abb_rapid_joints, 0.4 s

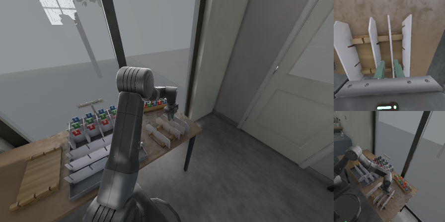R joints 62 50 64 0 65 -59, 288 -569 120, 1 0 -100, -6 -100 0, 25. Torso joints 448. Base. Head -49 38. Camera -112 -68 701, 52 -59 -62, -75 -66 0
MoveAbsJ [62.1,50.4,64.2,0.2,64.9,-58.9], vmax, fine, tool0;
g_MoveTo 24.8;
Set_torso [447.9];
Set_base [0.0,0.0,0.0];
Set_head [-48.6,38.4];

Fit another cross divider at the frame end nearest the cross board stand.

MoveAbsJ [62.3,54.6,63.6,0.1,61.2,-59.1], vmax, fine, tool0;
Set_base [0.0,0.1,0.0];
